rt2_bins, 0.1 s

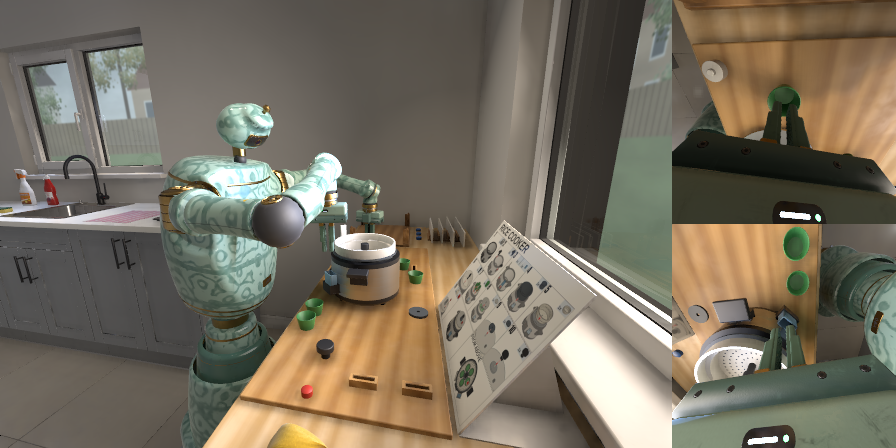R 392 -73 196, 2 1 -100, -99 -12 -2, 8. L 438 433 76, 0 -1 -100, 97 -26 0, 9. Base. Camera 615 -840 457, -24 94 -24, 97 24 -3

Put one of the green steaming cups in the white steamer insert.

0 122 121 111 128 128 158 234 128 128 128 128 128 128 233 128 128 128
